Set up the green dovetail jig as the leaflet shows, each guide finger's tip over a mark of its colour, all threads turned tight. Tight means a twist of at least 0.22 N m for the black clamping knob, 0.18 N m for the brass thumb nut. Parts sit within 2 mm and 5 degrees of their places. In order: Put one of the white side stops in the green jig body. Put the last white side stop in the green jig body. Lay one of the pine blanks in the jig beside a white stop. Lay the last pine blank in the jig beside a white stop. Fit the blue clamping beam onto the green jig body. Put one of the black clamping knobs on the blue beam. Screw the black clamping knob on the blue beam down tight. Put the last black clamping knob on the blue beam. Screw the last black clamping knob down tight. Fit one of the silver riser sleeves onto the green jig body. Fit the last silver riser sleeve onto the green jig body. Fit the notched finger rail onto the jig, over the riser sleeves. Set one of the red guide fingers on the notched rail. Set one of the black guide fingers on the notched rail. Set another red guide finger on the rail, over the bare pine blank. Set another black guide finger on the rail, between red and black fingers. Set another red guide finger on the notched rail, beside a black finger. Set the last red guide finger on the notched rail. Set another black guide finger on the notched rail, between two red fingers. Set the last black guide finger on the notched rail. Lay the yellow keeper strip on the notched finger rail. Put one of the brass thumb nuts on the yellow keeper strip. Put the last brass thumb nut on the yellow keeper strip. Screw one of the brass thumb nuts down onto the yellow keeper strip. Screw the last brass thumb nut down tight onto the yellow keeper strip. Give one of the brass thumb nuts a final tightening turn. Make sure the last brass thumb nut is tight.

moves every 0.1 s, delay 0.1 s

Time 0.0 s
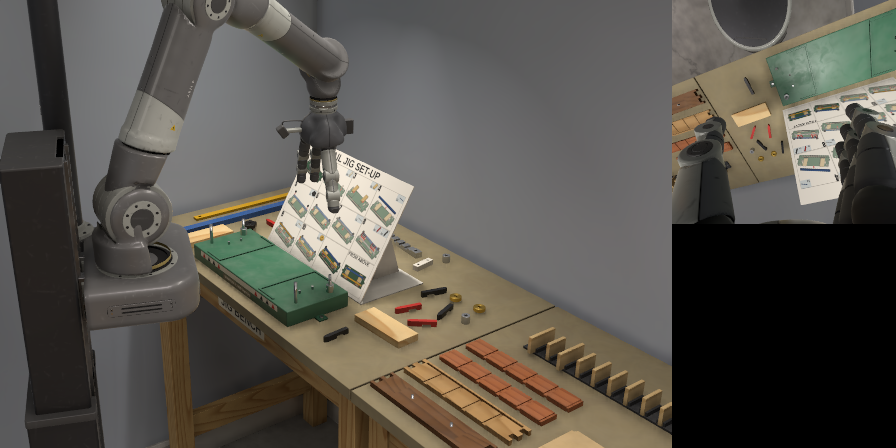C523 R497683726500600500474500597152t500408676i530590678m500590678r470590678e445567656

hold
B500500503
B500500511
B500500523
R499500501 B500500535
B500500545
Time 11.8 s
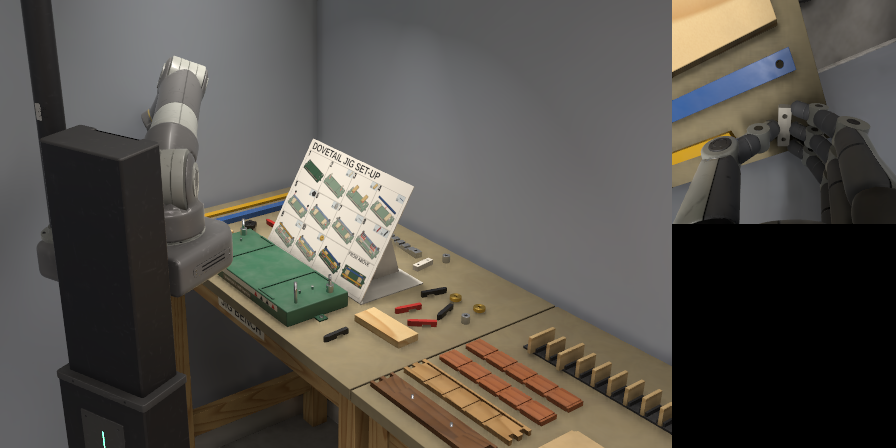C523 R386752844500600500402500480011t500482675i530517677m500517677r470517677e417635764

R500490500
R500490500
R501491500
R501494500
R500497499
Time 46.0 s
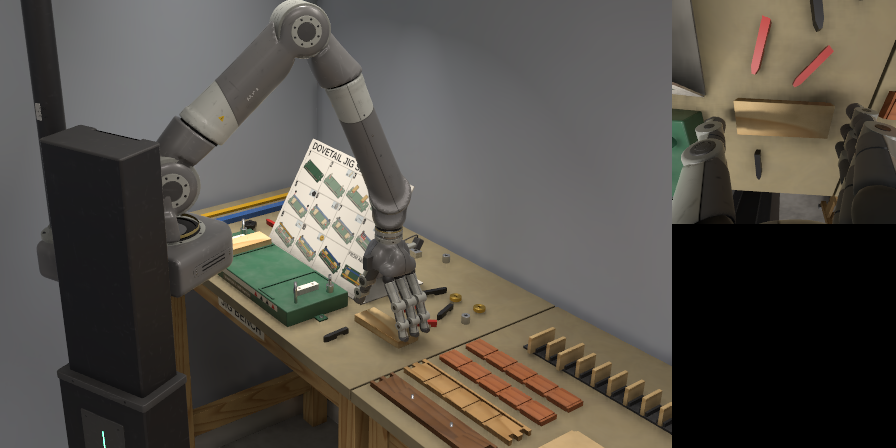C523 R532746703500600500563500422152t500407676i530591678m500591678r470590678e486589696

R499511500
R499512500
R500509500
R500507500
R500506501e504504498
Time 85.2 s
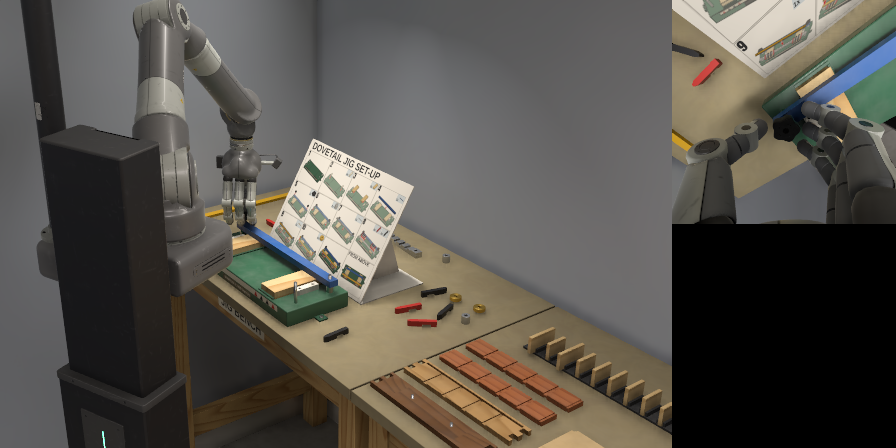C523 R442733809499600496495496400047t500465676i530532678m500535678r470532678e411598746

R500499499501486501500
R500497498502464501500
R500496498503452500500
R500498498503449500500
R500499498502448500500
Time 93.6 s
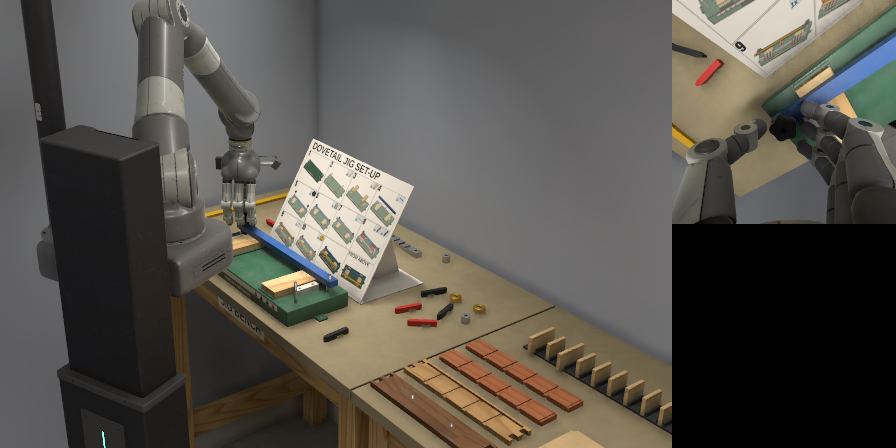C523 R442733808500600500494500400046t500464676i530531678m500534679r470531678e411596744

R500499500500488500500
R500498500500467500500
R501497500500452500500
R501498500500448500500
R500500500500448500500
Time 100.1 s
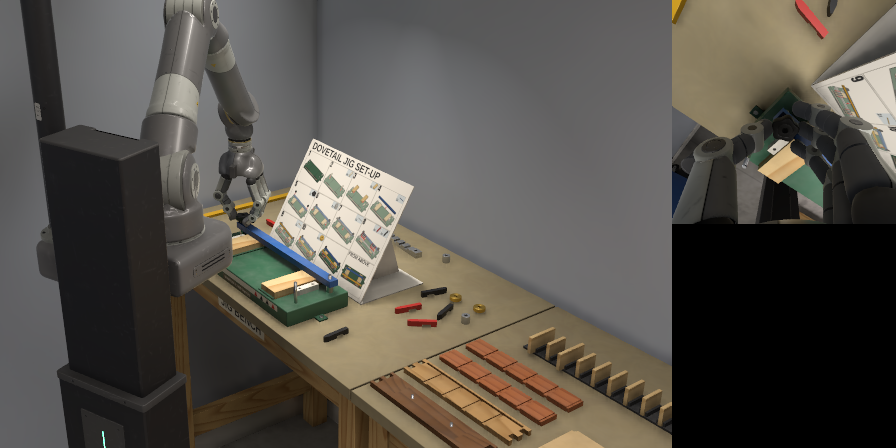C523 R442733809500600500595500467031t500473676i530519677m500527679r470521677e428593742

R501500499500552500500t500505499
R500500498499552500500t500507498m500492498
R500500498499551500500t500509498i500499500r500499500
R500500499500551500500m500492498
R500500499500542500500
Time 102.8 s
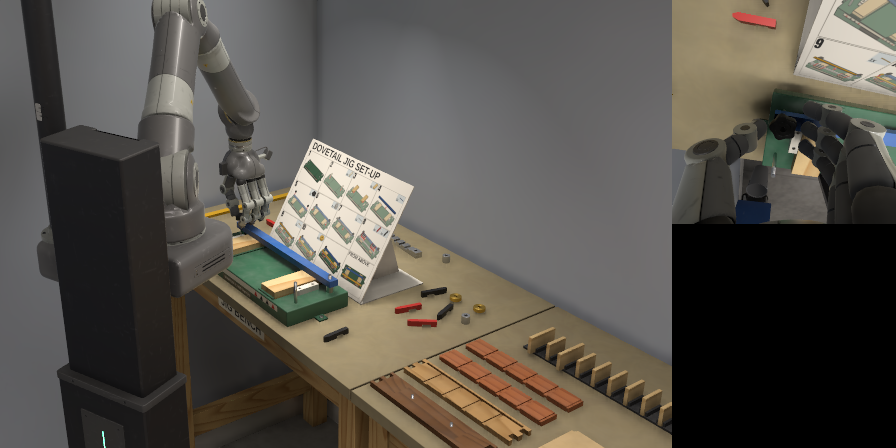C523 R442733808500600500577500436046t500464676i530533678m500534679r470533678e421593742

R500499500500449500500
R500500499500449500500
R500500500500448500500
R500500500500448500500
R501500500499449500500
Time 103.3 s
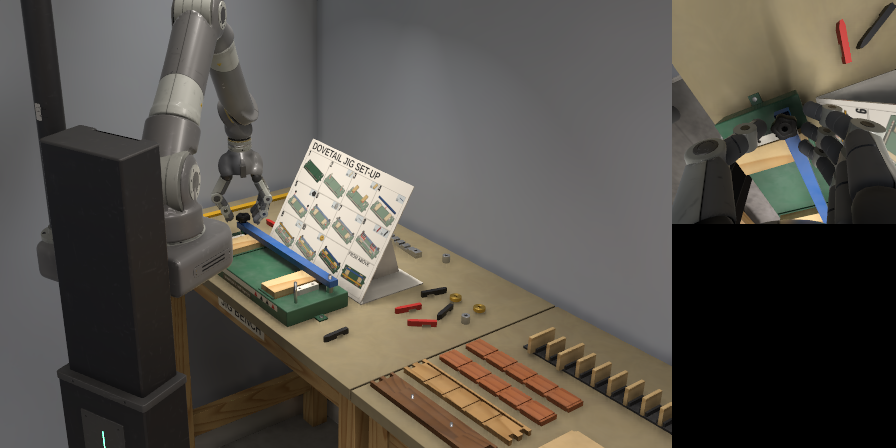C523 R442733808500600500595499531046t500464676i530533678m500534679r470533678e432592741

R501500500499449500500
R500500500500449501500
R500500499500448501500e524503496
R500500499500448500500
R500500500500449500500
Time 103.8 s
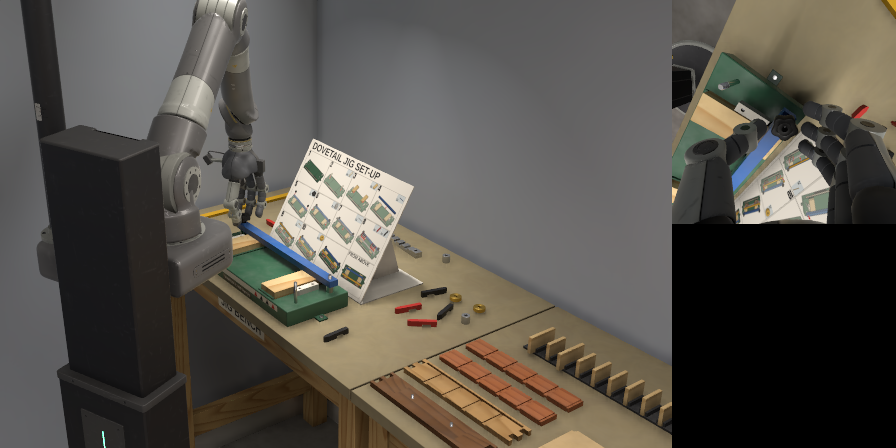C523 R442733808500600500524500597046t500464676i530533678m500534679r470533678e443593739

R499500500500448500500
R500500500500448500500
R501500500500449500500
R501500500500449500500
R500500500500448500500
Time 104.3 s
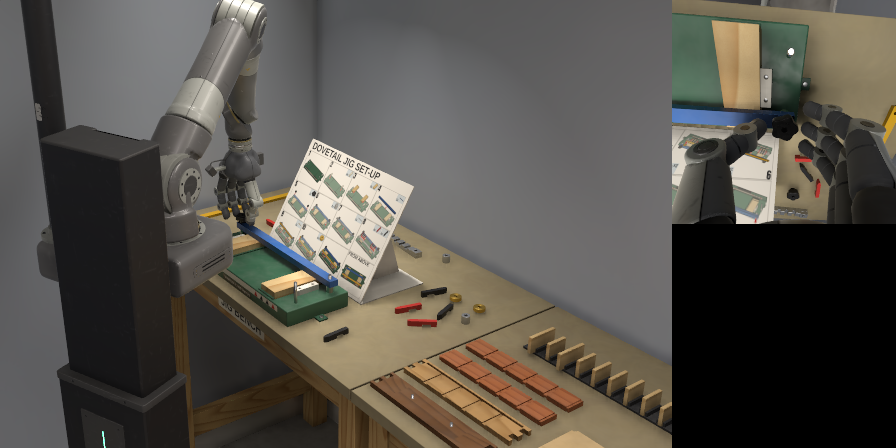C523 R442733808500600500431500573046t500464676i530533678m500534679r470533678e453595737

R500500500499448500500
R500500500500448500500
R500500500500448500500
R500500499500449500500
R500501500500449500500
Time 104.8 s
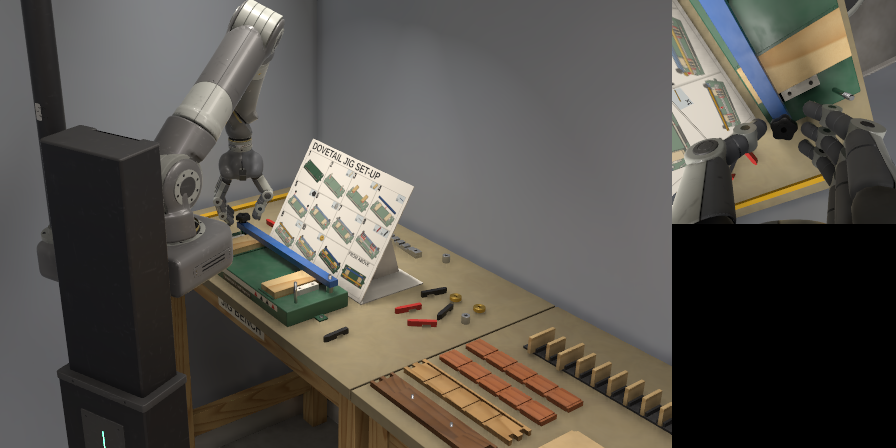C523 R442733808500600500402500480046t500464676i530533678m500534679r470533678e461599736

R500503500500448500500
R500503500500458500500
R500501500500480500500
R500500500500495500500
hold
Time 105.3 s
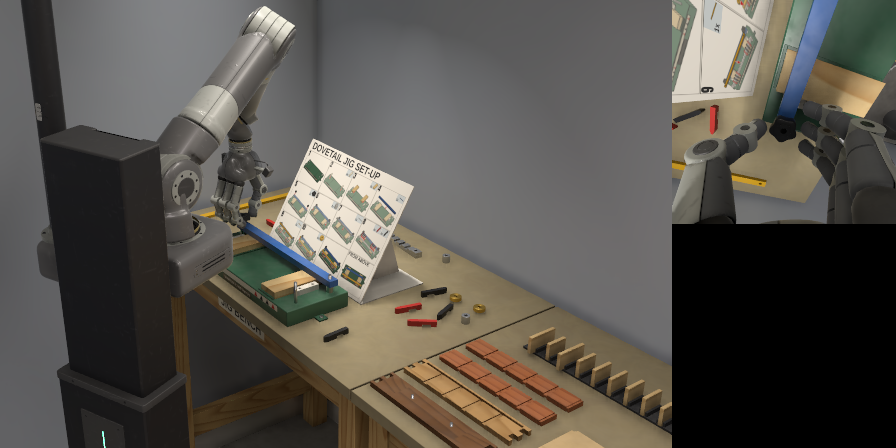C523 R442734808500600500437500422046t500464676i530533678m500534679r470533678e467602735

hold
Rt500507500i500495500m500494499r500495500
Rt500510500
Rt500504500i500495500m500494499r500495500
Rt500504500i500495500m500495500r500495500
Rt500499500i500495500m500496500r500495500
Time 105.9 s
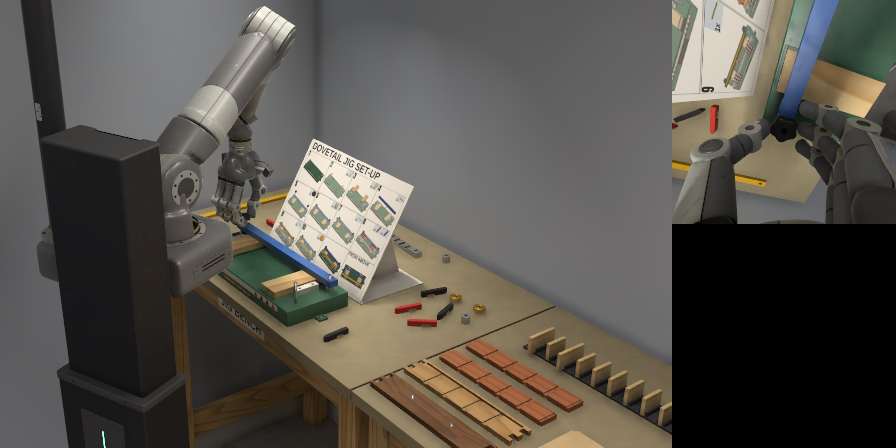C523 R443734808500600500437500422034t500470676i530528678m500528678r470528678e467602735

Rt500503500i500499500m500499500r500499500
Rt500513496i500496498m500495498r500496498
Rt500522492i500492497m500490497r500491497
R499500499500510500500t500523491i500491497m500489496r500490497e501500500
R499500498500530500500t500521492i500493498m500486496
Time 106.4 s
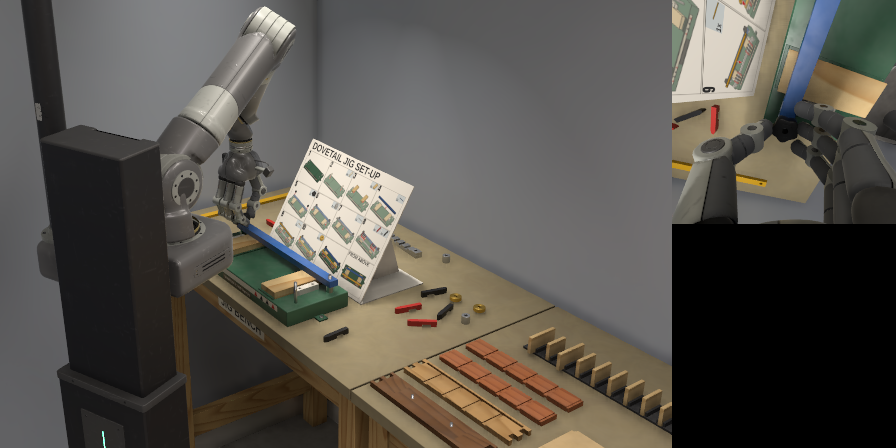C523 R443734809500600500435500424030t500474675i530520676m500528678r470520676e467603735

R498500498500545500500t500517494i500497500
R497499498500551500500t500514496i500500501m500487497r500500501
R497499498500552500500t500512496i500502501m500489498r500502501
R497500499500553500500t500510497i500503501m500491498r500503501
R497500499500553500500t500508497i500503501m500492498r500504501
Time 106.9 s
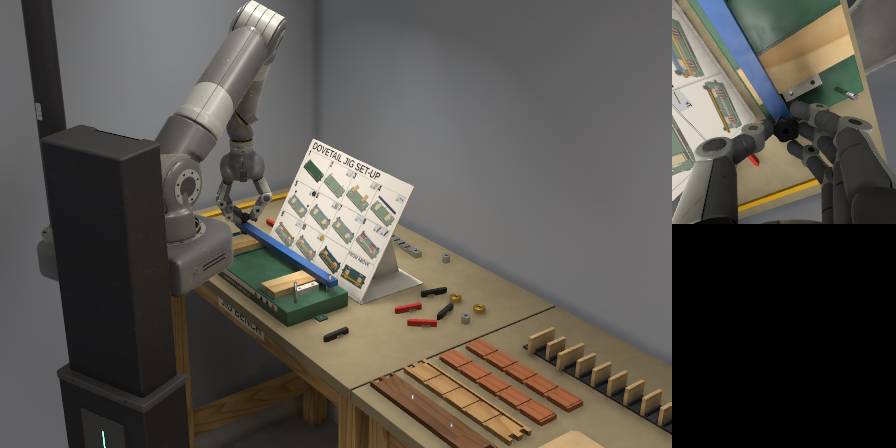C523 R443734808500600500400500502030t500475675i530517676m500528678r470516676e462600736

R498499500500552500500t500506498i500503501
R498500500500552500500i500503501m500491498r500503501
R498500501500553500500
R498499501500553500500i500501500r500501500
R499499501500552500500t500508498
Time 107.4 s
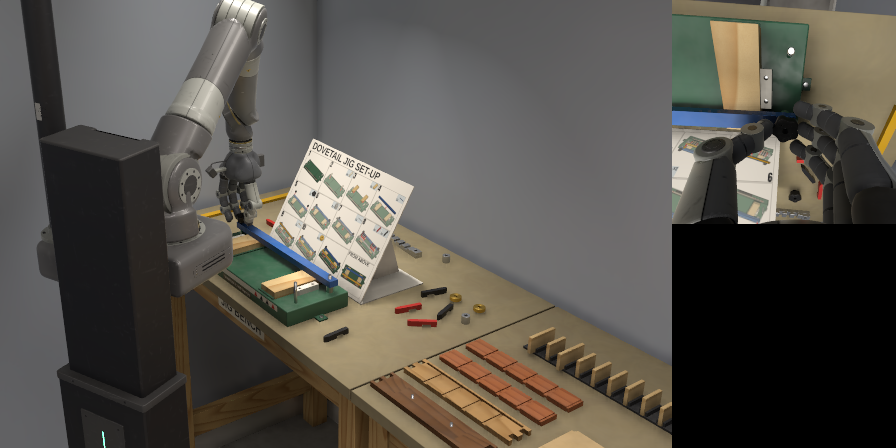C523 R443734808500600500449500586031t500474675i530521677m500528678r470520677e453596738

R499500501500552500500t500509497i500499500m500491498r500499500e485496503
R500500501500552500500t500510497m500490498
R500499501500552500500
R500499501500552499500i500499500r500499500
R501500500500552500500t500509498m500491498
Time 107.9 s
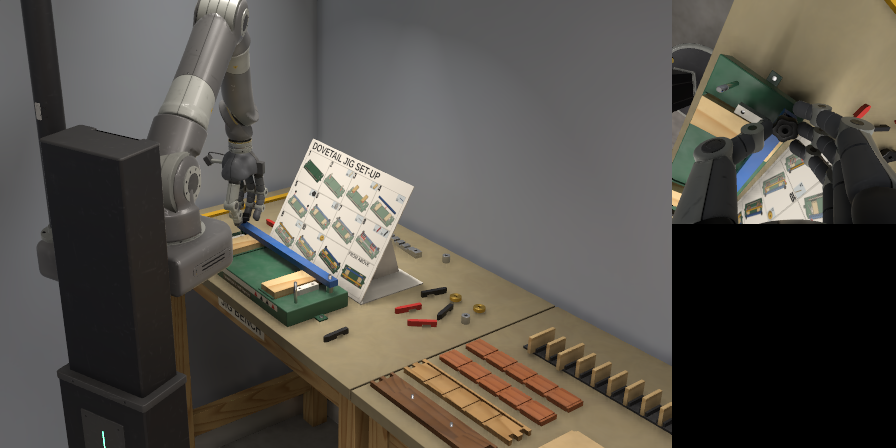C523 R442734808500600500545500589031t500474675i530520677m500528678r470520677e443593740

R501500500500552500500t500508498
R501500500500552500500t500507498i500501500m500492498r500501500
R501500500500551500500t500506498m500493498
R501500500500552500500i500502500r500502500
R501500499500552500500t500505498
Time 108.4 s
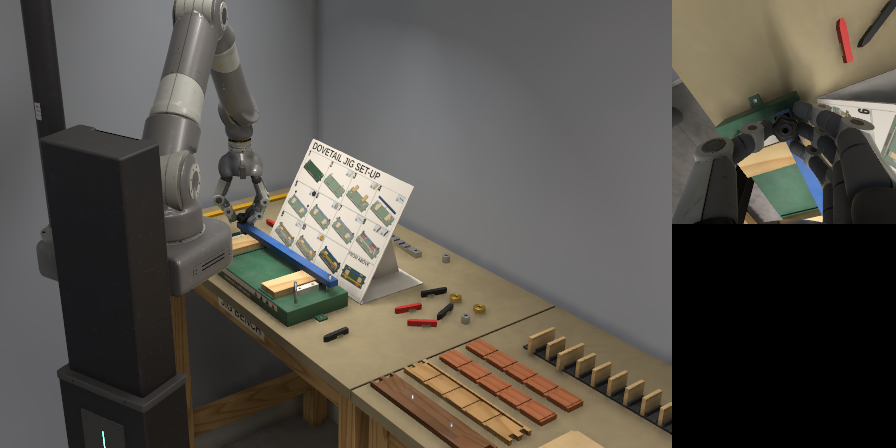C523 R442734808500600500600500509031t500474676i530520677m500528678r470520677e432593741

R501500499499552500500t500506498m500492498
R501500499499552500500t500508498i500499500r500499500e482503503
R500500499500551500500t500511497i500498500m500491498r500498500
R500500498500552499500
R500500498499552500500
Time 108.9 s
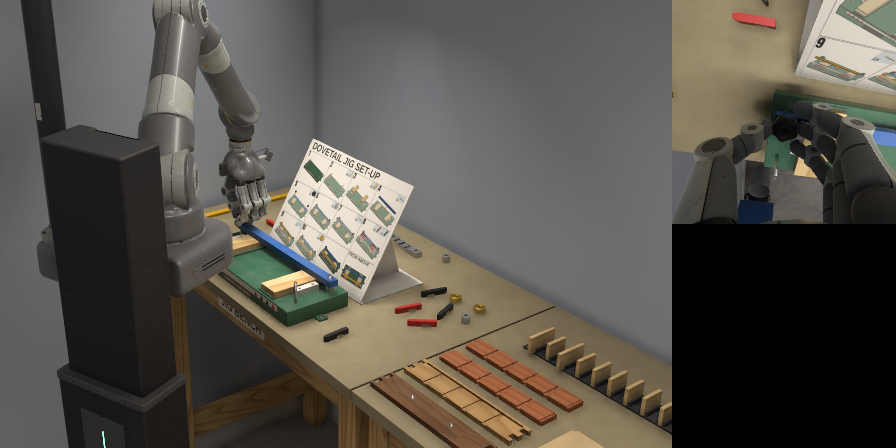C523 R442734809500600500561501420031t500473676i530520677m500527678r470520677e422594743

R500500498500552500500t500509497m500492498
R500500498500543500500t500507498i500501500m500493498r500501500
R500499498500522500500t500506498r500502500
Ri500502500
hold
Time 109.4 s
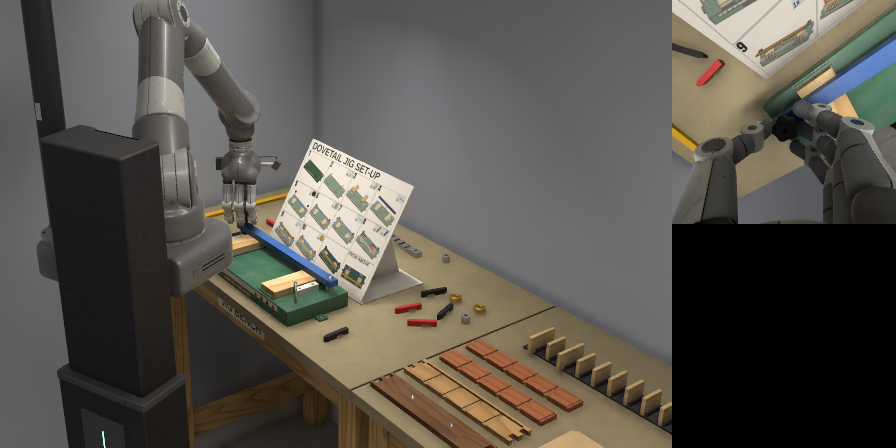C523 R443734809500600501494501400031t500473676i530520677m500527678r470520677e411596744

Rt500507498
Rt500505499m500496499
R499500498499500500500t500501500i500499500m500499500
Rt500499500i500501500m500501500r500501500
R499500499500499500500t500498500i500502500m500503500r500503500
Rt500497500i500504500m500504500r500504500
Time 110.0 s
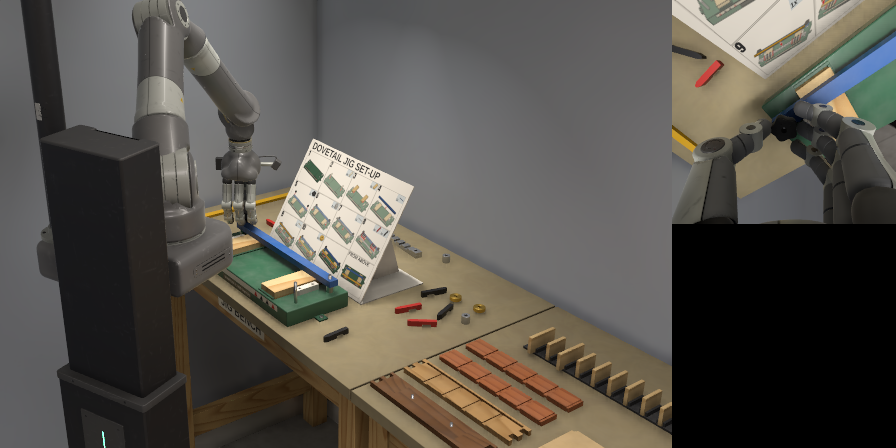C523 R442734808500600500494500400034t500471676i530522677m500528679r470521677e411596744

R500500499t500494499i500508500m500506499r500508500
Rt500493499i500509501m500504500r500509501
Rt500495500i500507501m500502500
Rt500498500i500505501r500504501
Rr500502501
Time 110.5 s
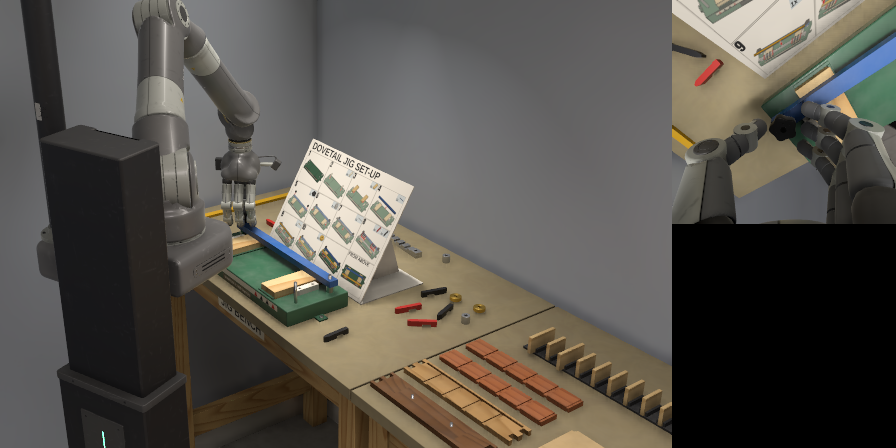C523 R442734808500600500494500400046t500464676i530531678m500534678r470531678e411596744

R500500500500492500500
R500498500500471500500r500501500
R501497500500454500500e522493496
R501498500500449500500
R500500500500449500500
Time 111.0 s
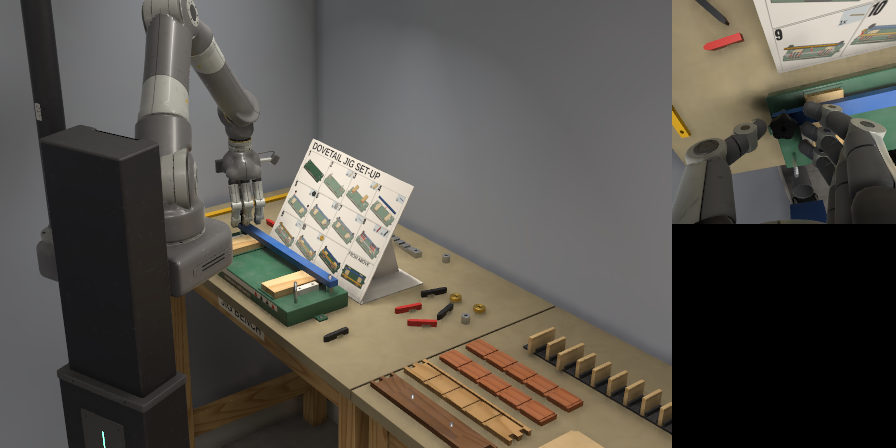C523 R442733808500600500543500410046t500464676i530533678m500534678r470533678e416594743

R499500500500448500500
R500500500500448500500
R501499499500448500500
R500500500500449501500
R500500500500449501500
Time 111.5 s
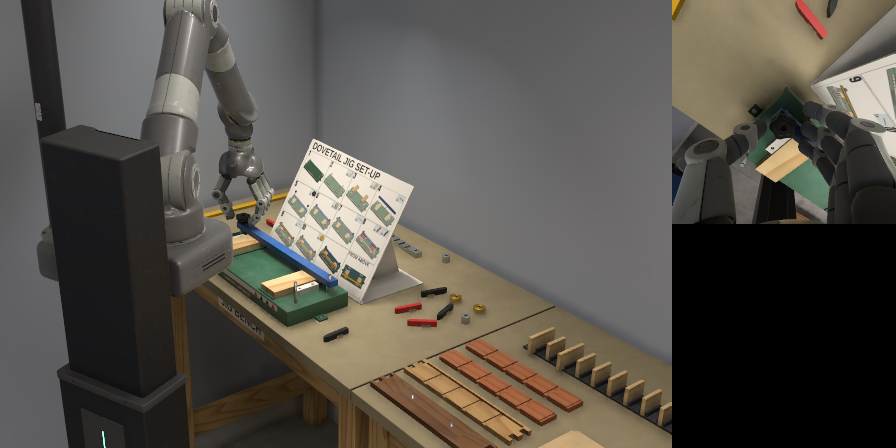C523 R442733808500600500599500489046t500464676i530533678m500534678r470533678e427592741

R500500500500448500500
R500500500500448500500
R500500500500448500500e522502497
R500500500500448500500
R501500499500449500500
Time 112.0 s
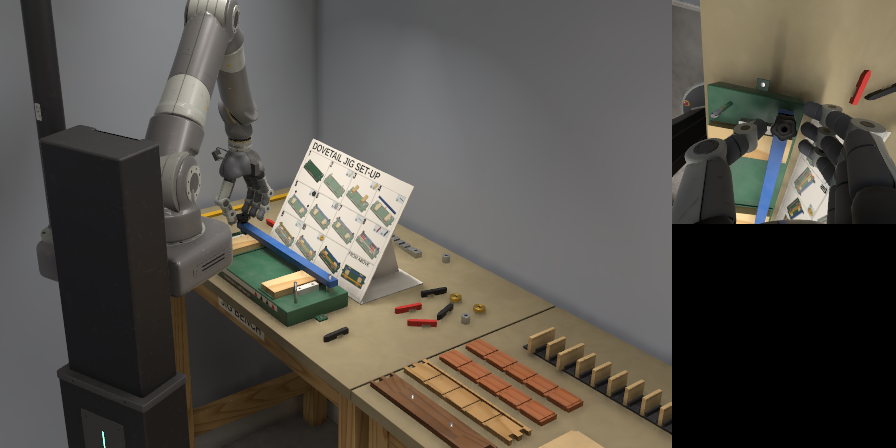C523 R442733808500600500562500578046t500464676i530533678m500534678r470533678e439593740

R500500499500449500500
R500500500499448500500
R500500500499448500500
R500500500500449500500
R500500499500449500500
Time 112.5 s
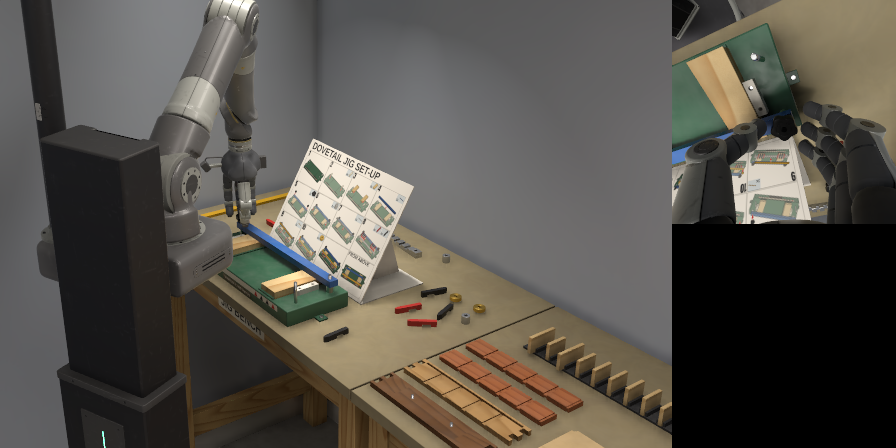C523 R442733808500600500467500594046t500464676i530533678m500534678r470533678e449594738

R500500500500448500500
R500500500500448500500
R501500500500448500500
R500500500500448500500
R500500500500448500500
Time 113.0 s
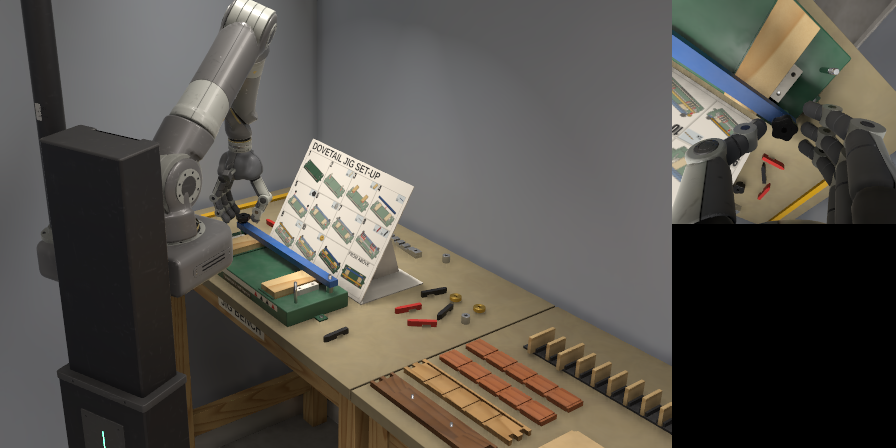C523 R442733808500600500402500522046t500464676i530533678m500534678r470533678e458597737

R500500500499448500500e518509497
R500501500500449500500
R501502500500449500500
R500503499500457500500
R499501500500477500500
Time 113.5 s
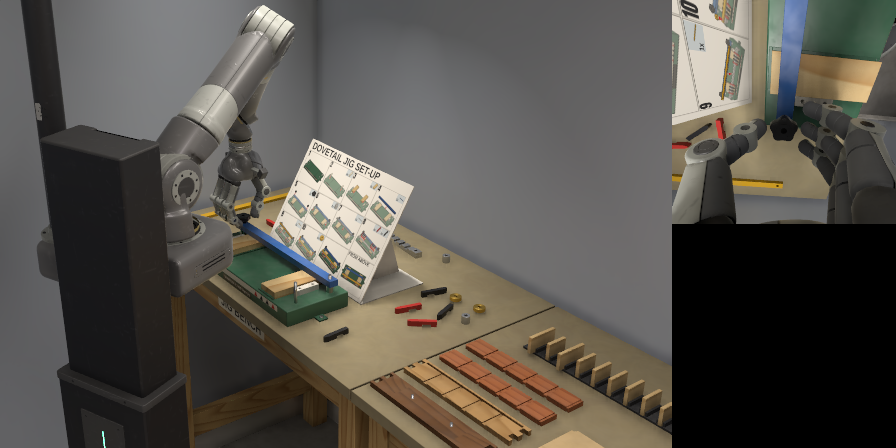C523 R443734808500600500428500431046t500464676i530533678m500534678r470533678e467602735

R500501500500494500500
hold
hold
R500499500500500500500t500505500i500495500m500495500r500495500
hold
Rt500505500i500495500m500495500r500495500
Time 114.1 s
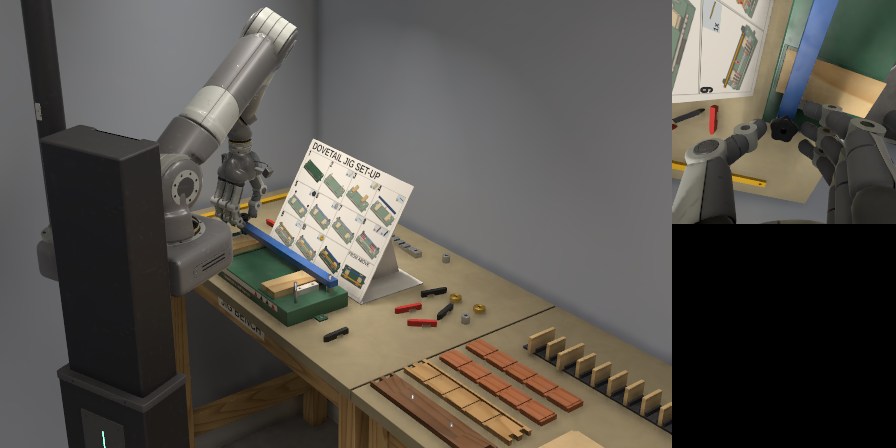C523 R442734808500600500437500422044t500465676i530532678m500533678r470532678e468603735

Rt500505500i500495500m500495500r500495500
Rt500505500i500495500m500495500r500495500
Rt500501500i500495500m500495500r500495500
Ri500495500m500499500r500495500
Ri500495500r500495500
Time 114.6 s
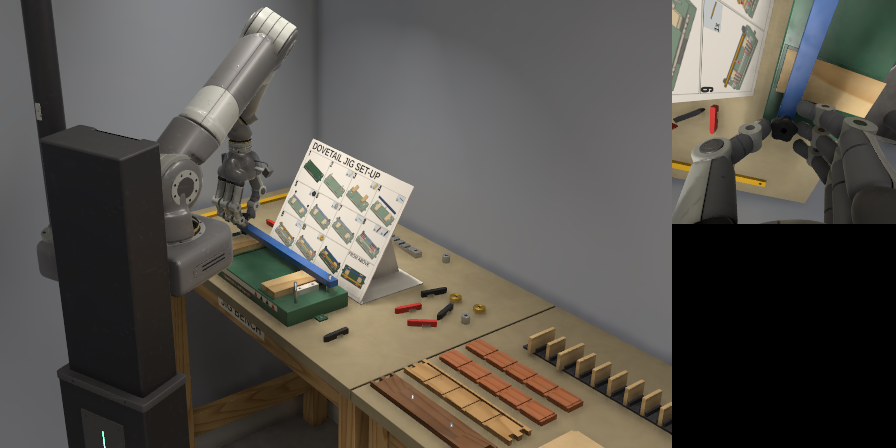C523 R442734808500600500437500422033t500470676i530524678m500526679r470524678e468603735

Ri500495500r500495500
Ri500495500r500495500
Ri500495500r500495500
Ri500495500r500495500
Ri500495500r500495500
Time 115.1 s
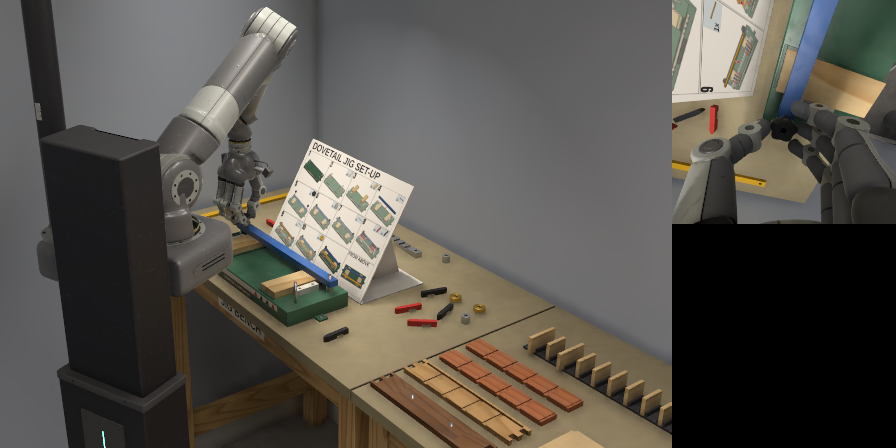C523 R442734808500600500437500422034t500470676i530517678m500527679r470517678e468603735

Ri500495500r500495500
Ri500495500r500495500
Ri500495500r500495500
Rt500503499i500499499m500497499r500499499
Rt500513496i500496498m500492498r500496498
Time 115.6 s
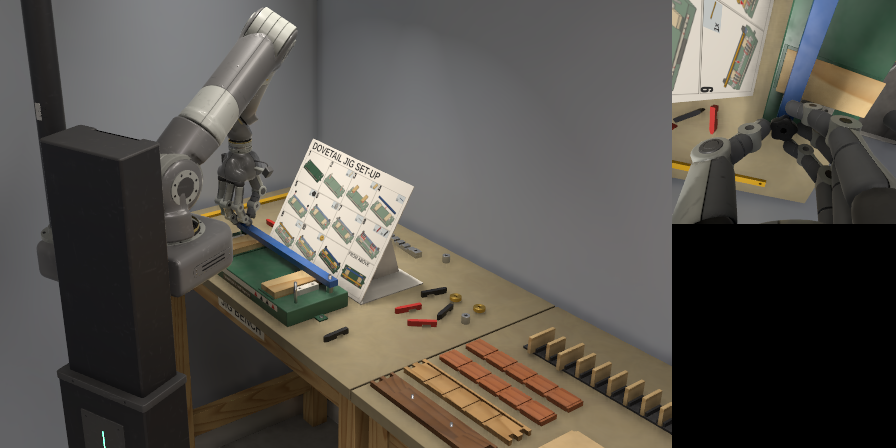C523 R442734808500600500437500422034t500470676i530510678m500527679r470510678e468603735

Rt500522492i500492496m500487496r500492496
Rt500526490i500490495m500485495r500490495
R499500499500508500500
R499500498500528500500i500495498m500481494r500495498
R498500498500545500500m500480494
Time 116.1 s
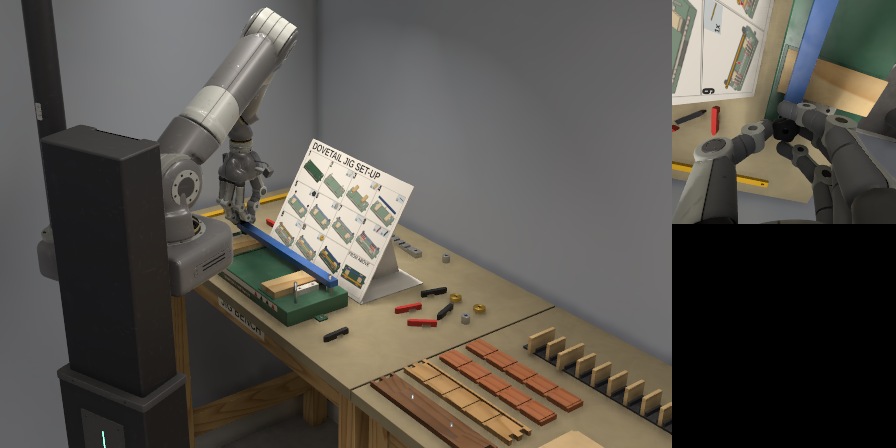C523 R443734809500600500433500426029t500475675i530500673m500528678r470500673e468603736

R498500498500551500500
R498499498500552500500
R497499499500552500500
R497500499500553500500
R497499500500554500500e485494503
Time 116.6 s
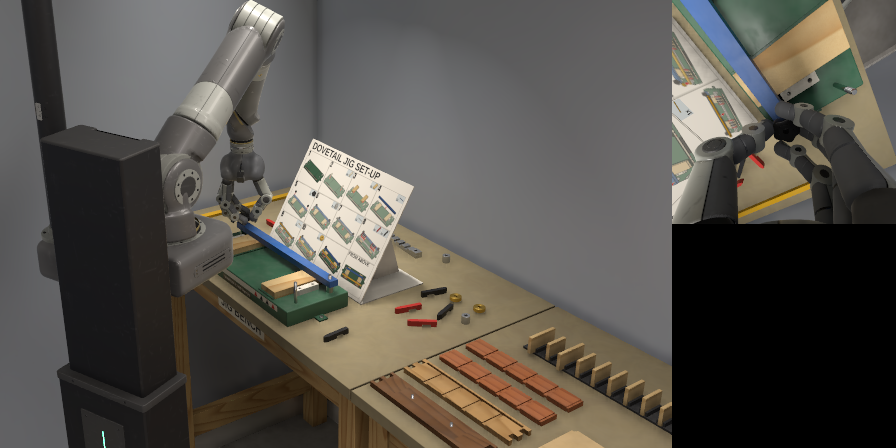C523 R443734808500600500400500510029t500476675i530497672m500528678r470497672e461599737

R497499500500554499500
R498499501500554499500
R498499501500554500500m500478493
R498499502500553500500
R499499502500554500500
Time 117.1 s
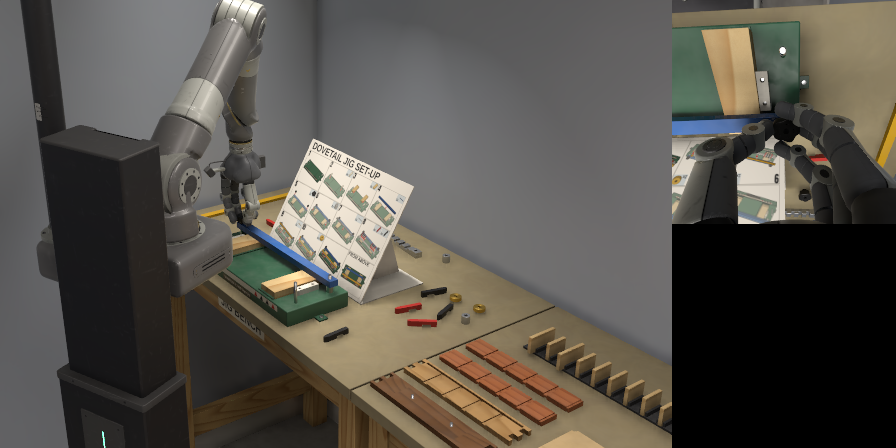C523 R443734808500600500457500591029t500476675i530497672m500528678r470497672e452595738

R499499502500554500500
R500499502500554500500
R500499502500554500500
R501499502499554500500
R501499501499554500500
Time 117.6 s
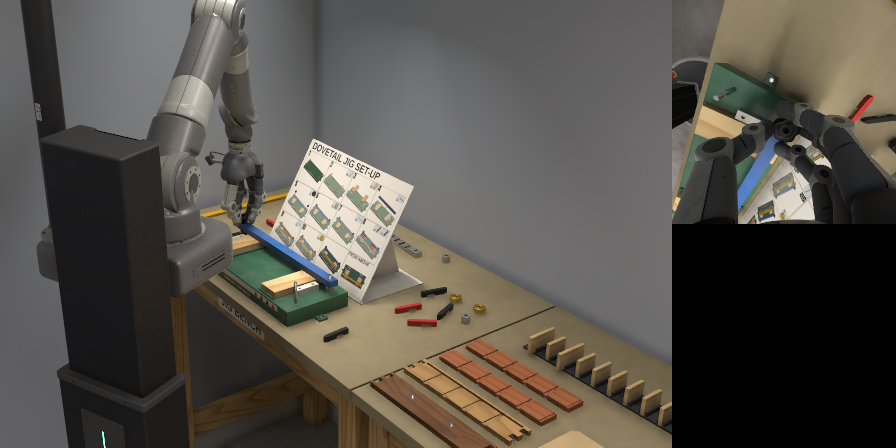C523 R442734808500600500555500583029t500476675i530497672m500528678r470497672e441593740

R502499501500554500500e482499503
R502499501500554500500
R502499500500549500500
R502499500500530500500
R503499499499511500500
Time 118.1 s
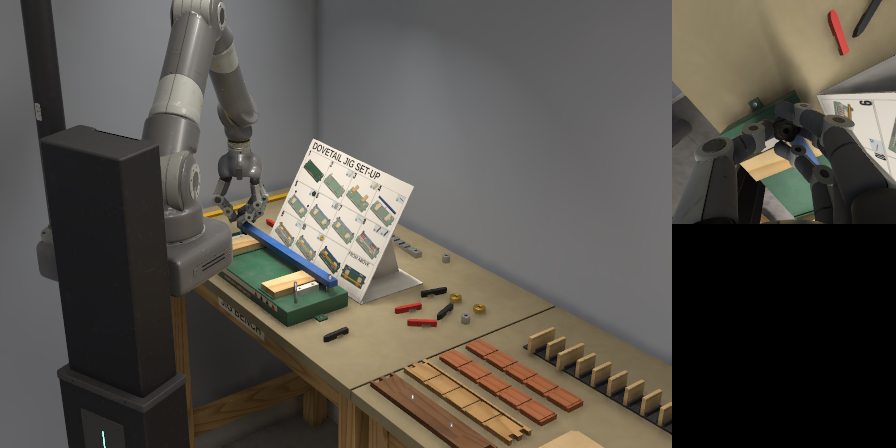C523 R442734808500600500600500500029t500476675i530497672m500528679r470497672e430593742

hold
hold
Rt500515495m500484496
Rt500504499m500495499
Rt500499500i500501500m500501500r500501500
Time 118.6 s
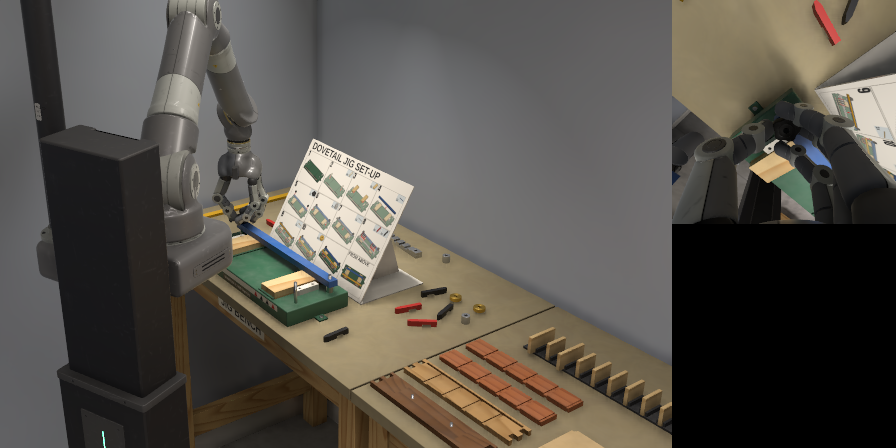C523 R442734808500600500600500492030t500475675i530497672m500529679r470497672e429593742

Rt500498500i500503500m500502500r500503500
Rt500498499i500504500m500503499r500504500
Rt500497500i500507501m500504500r500507501
Rt500488500i500523504m500510500r500523504
Rt500487500i500522504m500506500r500522504
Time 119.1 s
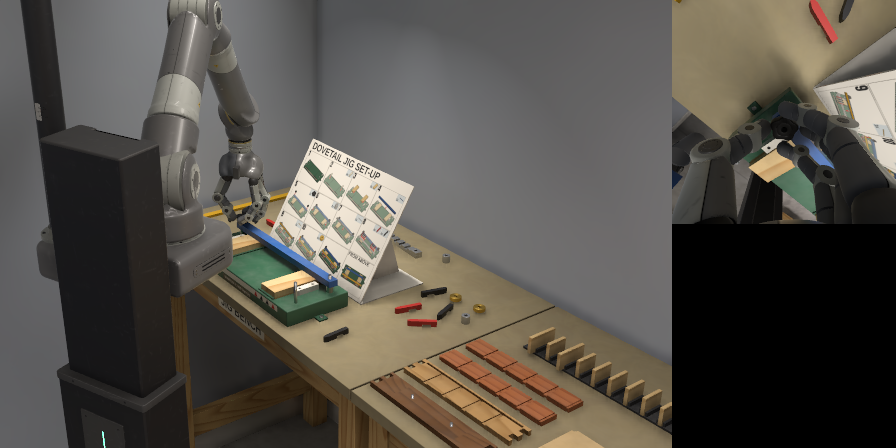C523 R442734808500600500600500490040t500470675i530503673m500533679r470503673e429593742

Rt500490500i500522504m500501500r500522504
Rt500499500i500515502m500496499r500515502
R499498500t500505500m500495499
R500492500i500505501r500505501
R500486500m500498500
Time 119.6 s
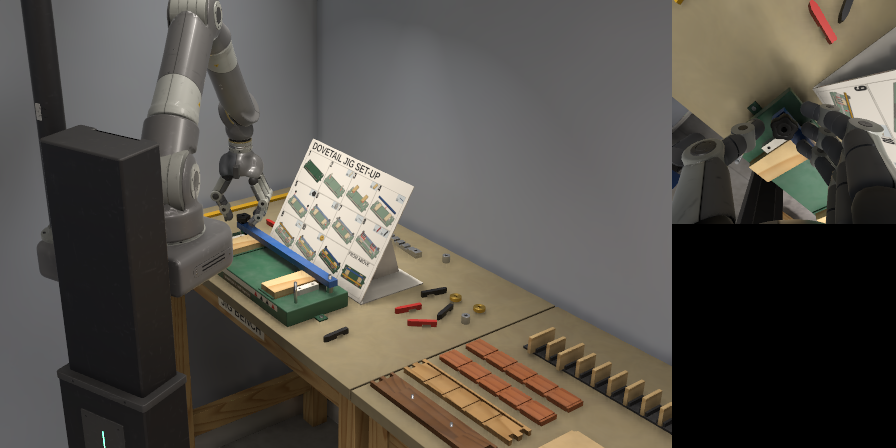C523 R442733808500600500600500490048t500462676i530531678m500534678r470531678e429593742

R500483499
R500485499i500501500r500501500
R500491500
hold
hold
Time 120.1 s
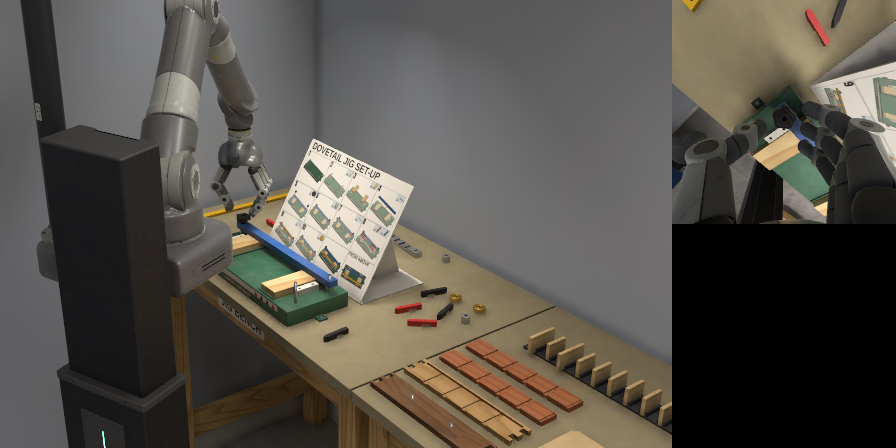C523 R442726808500600500600500490045t500465676i530532678m500533678r470532678e428589738

hold
B500500501
B500500510
B500500525
R498500500 B500500542
B500500554
